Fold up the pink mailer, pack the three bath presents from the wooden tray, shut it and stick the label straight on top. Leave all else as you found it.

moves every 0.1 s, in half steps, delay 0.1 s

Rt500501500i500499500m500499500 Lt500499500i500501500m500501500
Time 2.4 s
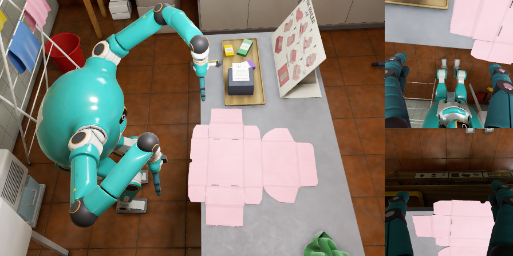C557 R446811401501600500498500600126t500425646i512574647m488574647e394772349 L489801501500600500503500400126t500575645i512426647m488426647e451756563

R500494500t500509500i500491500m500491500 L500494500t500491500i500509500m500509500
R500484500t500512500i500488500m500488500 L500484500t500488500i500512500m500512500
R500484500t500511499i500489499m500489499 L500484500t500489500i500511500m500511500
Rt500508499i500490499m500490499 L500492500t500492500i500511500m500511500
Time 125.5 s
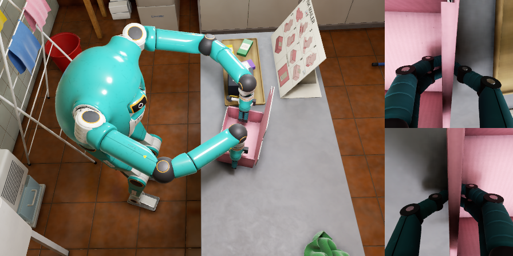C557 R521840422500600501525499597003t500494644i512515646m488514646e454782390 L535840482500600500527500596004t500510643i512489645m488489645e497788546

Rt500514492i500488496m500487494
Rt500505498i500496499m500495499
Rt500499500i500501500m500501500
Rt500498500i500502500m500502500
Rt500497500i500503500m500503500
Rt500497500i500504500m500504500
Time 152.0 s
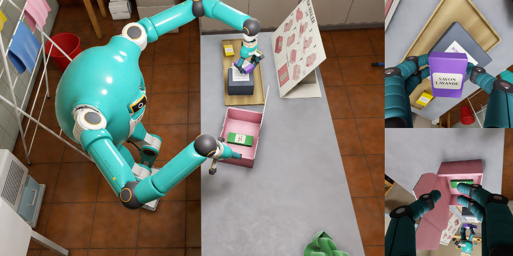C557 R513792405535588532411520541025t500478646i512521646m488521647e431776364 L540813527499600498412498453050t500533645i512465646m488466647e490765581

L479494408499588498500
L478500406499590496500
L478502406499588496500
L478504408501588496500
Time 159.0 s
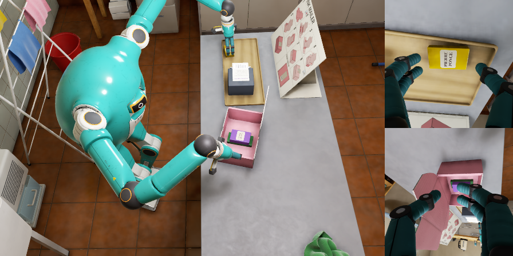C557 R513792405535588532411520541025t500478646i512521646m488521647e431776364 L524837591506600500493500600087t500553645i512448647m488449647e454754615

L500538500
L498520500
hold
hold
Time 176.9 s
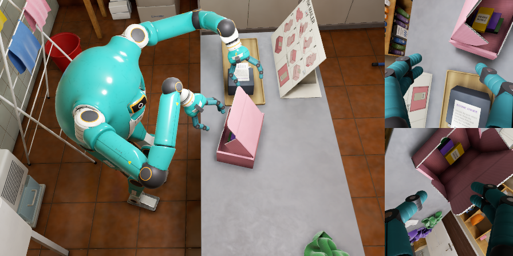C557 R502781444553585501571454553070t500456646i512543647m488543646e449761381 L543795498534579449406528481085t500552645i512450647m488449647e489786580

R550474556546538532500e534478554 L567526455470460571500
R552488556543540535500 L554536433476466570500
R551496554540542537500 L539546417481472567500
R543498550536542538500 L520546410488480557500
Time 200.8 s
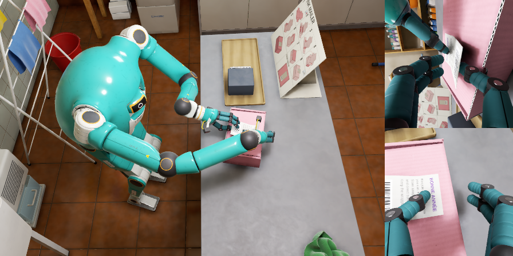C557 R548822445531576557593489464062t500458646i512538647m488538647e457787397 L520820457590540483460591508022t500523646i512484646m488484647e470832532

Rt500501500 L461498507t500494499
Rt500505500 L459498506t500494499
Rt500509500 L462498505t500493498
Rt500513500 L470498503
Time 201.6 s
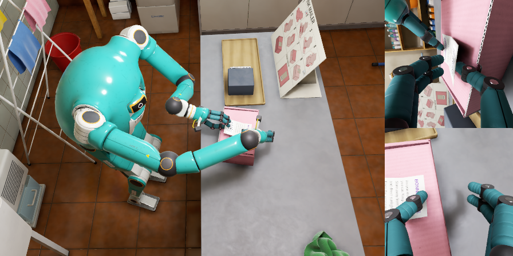C557 R547822445530576557593489465064t500457645i512538647m488538647e457787397 L512820459590540483460592508016t500517646i512484646m488484647e467835532

Le535470509
Rt500511500 L496498499e556448514
Le564436516
Rt500505501 Le563430513
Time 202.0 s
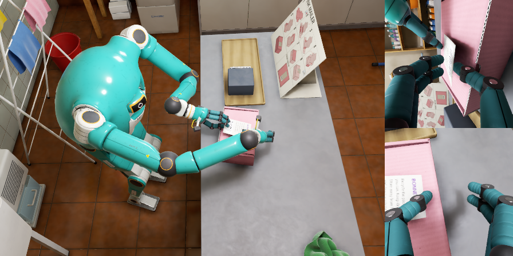C557 R547823445531576557593488465056t500465645i512538647m488538647e457787397 L511819459590540482461592508012t500514644i512484646m488484647e478825535

Rt500503501 Lt500501500e557426510
Rt500502501 Lt500502500e552424505
Rt500502500 L504502501t500502501e547422501
Rt500501500 Lt500502501e542420498
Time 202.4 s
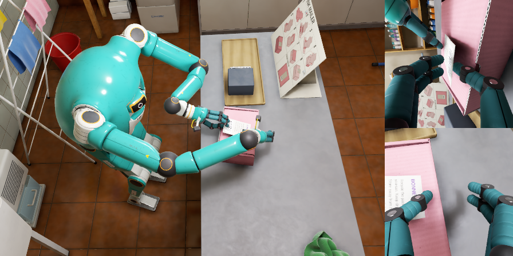C557 R548822445531576557593488465056t500465645i512538647m488538647e457787397 L511819459590540482460592508013t500515644i512484646m488484647e489809536

Lt500502501e534418494
Rt500500501 Lt500502501e529418491
Rt500499501 Le524416487
Le519416482
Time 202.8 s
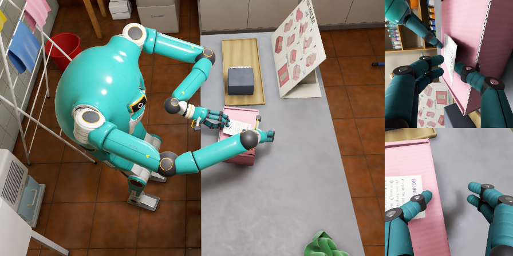C557 R548822445532576557593488464057t500464645i512538647m488538647e457787397 L511819459590540482460592507015t500517645i512484646m488484647e495792534

Rt500498501 L504500501500500500500e515414479
Le508416475
Rt500497501 L506500500502500507500e503418480
R503524497 L508498500505498520500e503436497
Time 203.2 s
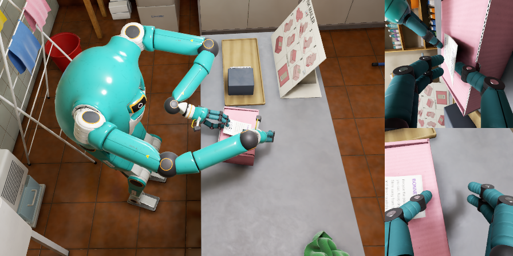C557 R548822445532576557593488464057t500463646i512538647m488538647e457787397 L511819459589541482460591508016t500517645i512484646m488484647e497774530

R502526499t500497500 L508500500507498531500e503462513
Rt500497500 L509500498506500534500e504478524
Rt500496501 L509498498506500534500
Rt500496501 L507502498506500534500
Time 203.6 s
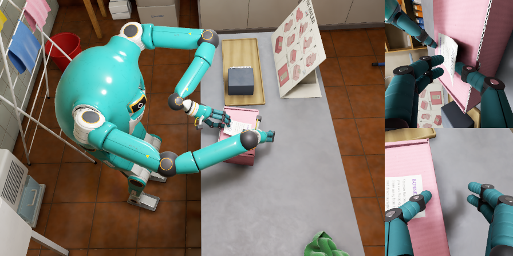C557 R548823445532576557593488464058t500463645i512538647m488538647e457787397 L512819459579559485442581511016t500517645i512484646m488484647e498767533

Rt500495501 L506500500506500534500
L504502499506502534500
Rt500495501 L502502499506500532500
Rt500495501 L496502501504500524500
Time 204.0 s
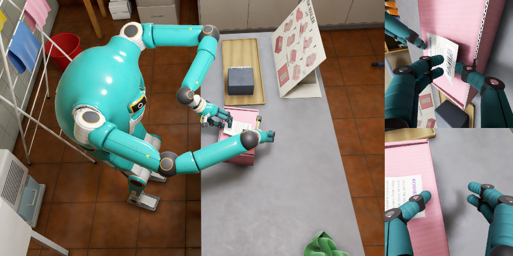C557 R548822445532576557593488464058t500462645i512538647m488538647e457787397 L513820459562577488424563515016t500517645i512484646m488484647e499766537

L489500501502500515500
Rt500495502 L487500503501500511500e500490502
L491500502502500509500e500490502
Rt500494502
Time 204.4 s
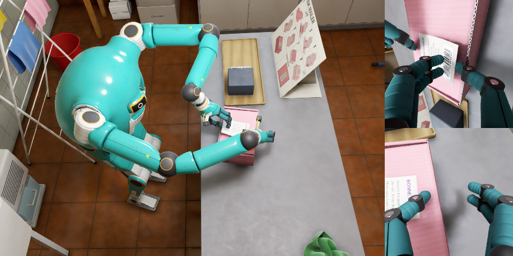C557 R548822445532576557593488464059t500462645i512538647m488538647e457787397 L510820459553584489417554516016t500517646i512484646m488484647e498765537

hold
hold
Rt500494501
hold
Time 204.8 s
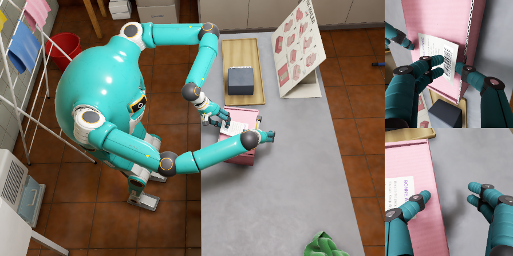C557 R548822445532576557593488464059t500462646i512538647m488538647e457787397 L510820459552585490417553516016t500517646i512484646m488484647e498765537

hold
L504502499
hold
Lt500499500
Rt500493500
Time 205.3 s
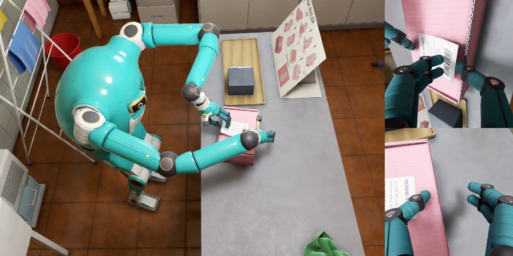C557 R548822445532576557593488464059t500461646i512538647m488538647e457787397 L510820459552585490417553516016t500517646i512484646m488484647e498765537

hold
hold
hold
R498518500
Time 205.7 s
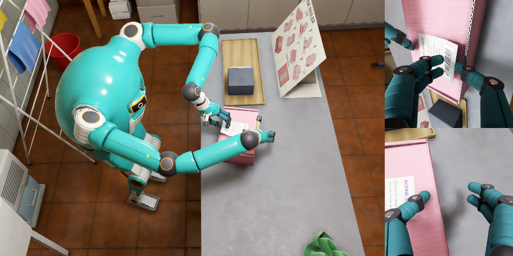C557 R548822445532576557592488464060t500461645i512538647m488538647e457787397 L510820459552585490417553516015t500517646i512484646m488484647e498765537

R498510500 Lt500501500
R500502500 L502502499
R498494500 L502502499
R498486501499496498500t500495501 L505504497
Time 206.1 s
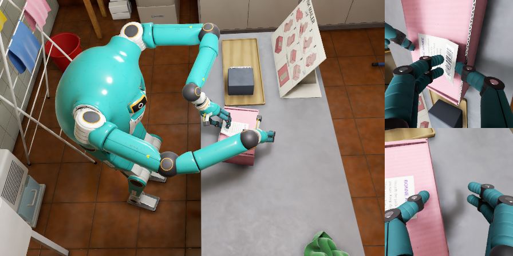C557 R548822445532577555593487464064t500456646i512538647m488538647e457787397 L510820459552585490417553516016t500517646i512484646m488484647e499765537

R497480503500492498500t500501500 L509506496
R496480507500486500500t500505500 L514506495
R493484511500482500500 L516504496
R493484513500480500500t500504500 L516504496
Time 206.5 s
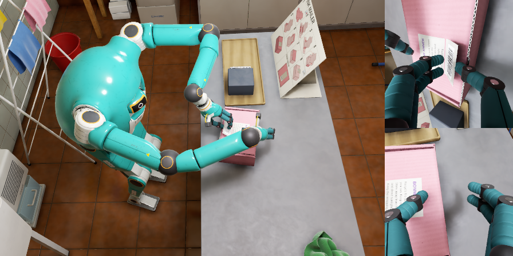C557 R547817446527577558595487473062t500459646i512538647m488538647e459784399 L513821458552585490417553516016t500517645i512484646m488484647e498766537

R493486511500482500500 L516504496
R496490507 L511504497
R497498503500496500500
R500502500 Lt500499500
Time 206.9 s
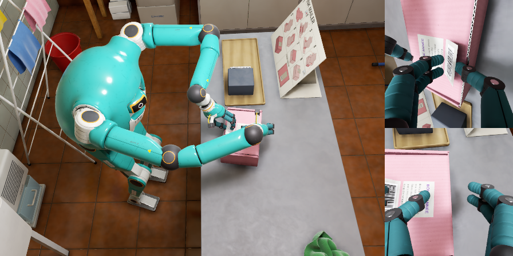C557 R546815448522577560597487481060t500461646i512538647m488538647e460782401 L515821457552585490417553516016t500517645i512484646m488484647e498766536

hold
hold
hold
hold
